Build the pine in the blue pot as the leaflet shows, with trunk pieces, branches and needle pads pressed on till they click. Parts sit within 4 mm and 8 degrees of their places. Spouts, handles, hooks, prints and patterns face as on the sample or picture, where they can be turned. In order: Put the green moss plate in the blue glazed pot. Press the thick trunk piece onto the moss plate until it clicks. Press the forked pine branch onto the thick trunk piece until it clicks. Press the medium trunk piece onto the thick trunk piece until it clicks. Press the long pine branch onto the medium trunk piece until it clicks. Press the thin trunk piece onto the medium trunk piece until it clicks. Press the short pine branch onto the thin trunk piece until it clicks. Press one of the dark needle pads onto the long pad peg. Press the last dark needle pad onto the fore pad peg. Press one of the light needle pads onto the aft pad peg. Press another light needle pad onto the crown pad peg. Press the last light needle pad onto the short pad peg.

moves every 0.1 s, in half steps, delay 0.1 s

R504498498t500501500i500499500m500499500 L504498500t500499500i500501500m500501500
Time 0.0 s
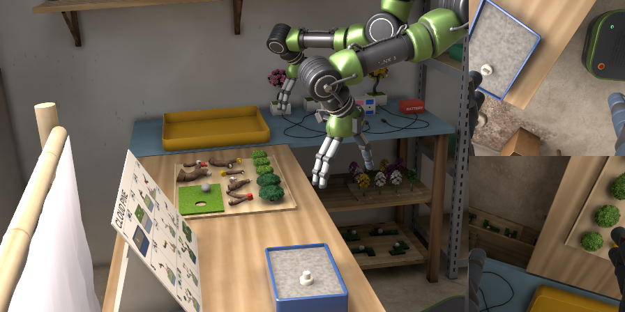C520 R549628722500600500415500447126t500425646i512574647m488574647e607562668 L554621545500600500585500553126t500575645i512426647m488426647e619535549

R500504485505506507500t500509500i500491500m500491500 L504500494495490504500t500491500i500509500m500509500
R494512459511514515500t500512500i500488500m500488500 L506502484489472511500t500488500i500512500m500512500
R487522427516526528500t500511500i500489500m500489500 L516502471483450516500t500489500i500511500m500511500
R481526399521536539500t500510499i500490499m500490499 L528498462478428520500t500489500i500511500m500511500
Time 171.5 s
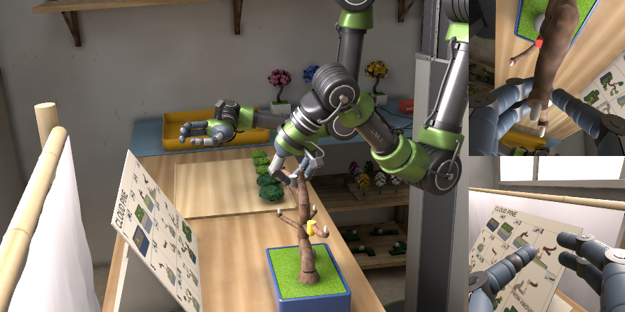C520 R464617607435492425427481565023t500480646i512519646m488519646e574626658 L523617531494590543406510466012t500514644i512486647m488485646e601621544

L502496499498500501500t500506501i500492500m500495500
L504494498496500502500t500509501
L505488496t500505501i500496500
L506480493496500500500
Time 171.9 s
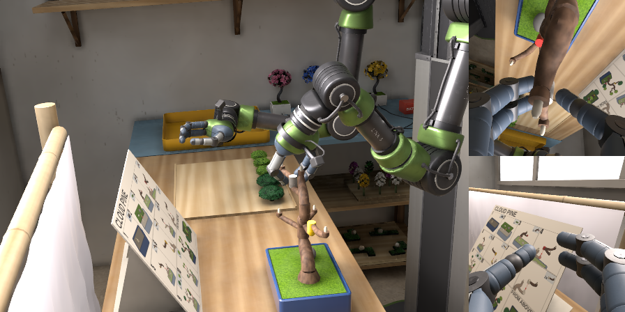C520 R464617607435492425427481565023t500480646i512519646m488519646e574626658 L524616531494591542406509466024t500521644i512480647m488480646e601621544

L507466486t500500501
L505454481
L506450478
L505454481m500499500
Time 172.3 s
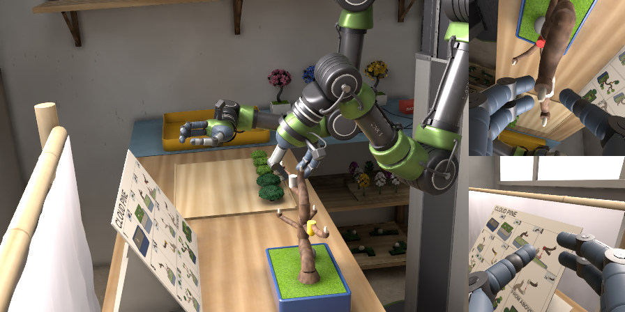C520 R464617607435492425427481565023t500480646i512519646m488519646e574626658 L524611528494591540406509466025t500522645i512479647m488480646e597619540

L503470488
hold
hold
L503498501
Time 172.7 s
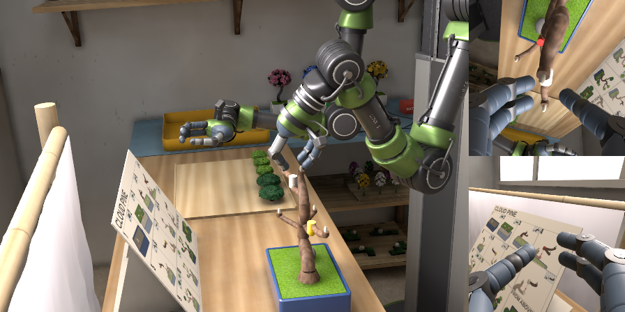C520 R464617607435492425427481565023t500480646i512519646m488519646e574626658 L525606526494591540406509466026t500522645i512479647m488479646e594618538

hold
R502498499
R502490499e498492501 L503492501e500492500
R502478499e498480501 L503478501e500480500
R503460501e498464501 L503460501e500462500
R503446501e497452499 L503444501e497450497
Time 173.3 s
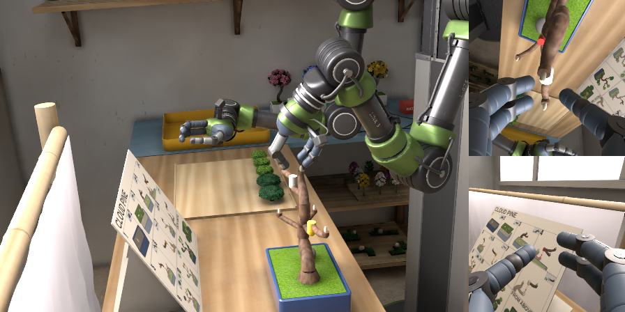C520 R464615606435492425427481565023t500480646i512519646m488519646e574623658 L525604526494591540406509466026t500522645i512479647m488479646e594615538

R503434501e496446500 L502434499e494444496
R503436501e496446500 L502436499e494442496
R503440501e497446499 L502442499e497444499
R503444501e498446501 L503444501e500446500
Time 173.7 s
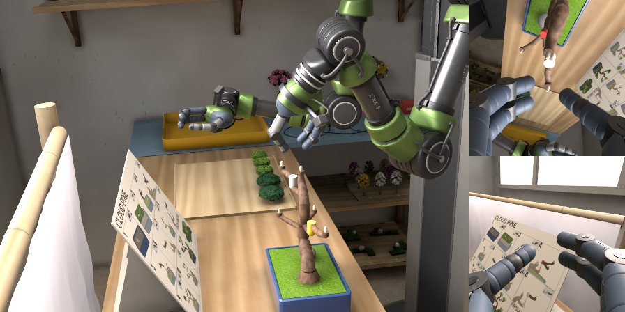C520 R464603607435492425427481565023t500480646i512519646m488519646e574614658 L525592526494591540406509466026t500522645i512479647m488479646e593605538

R503446501e498446501 L503446501e501446502
R502444499e497446499 L503444501e500446500
R502444499e497446499 L503446501e500446500
R502446499e497446499 L503446501e500448500
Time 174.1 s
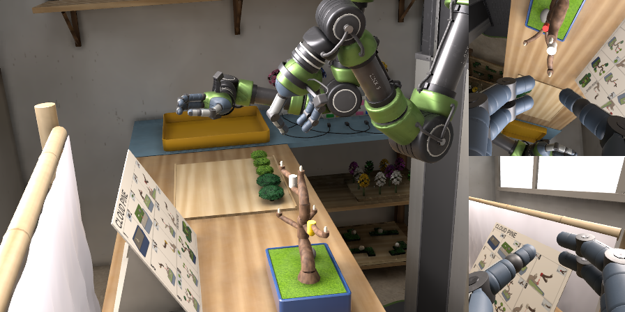C520 R464595607435492425427481565023t500480646i512519646m488519646e574605658 L525584526494591540406509466026t500522645i512479647m488479646e593596538

R503452501e498448501 L503452501e503450503
R503464501e500450500 L502464499e509456505
R503478501 L502480499
hold
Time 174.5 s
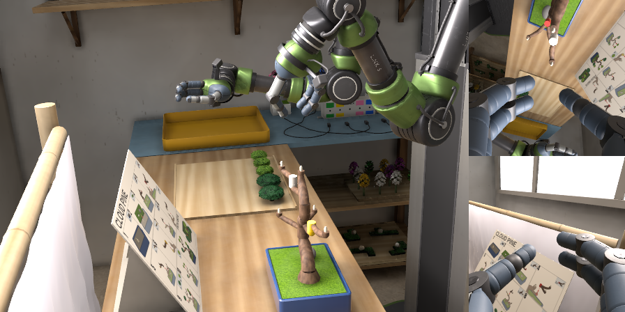C520 R464587607435492425427481565023t500480646i512519646m488519646e574596658 L525576526494591540406509466026t500522645i512479647m488479646e594588538

L503498501
hold
hold
hold
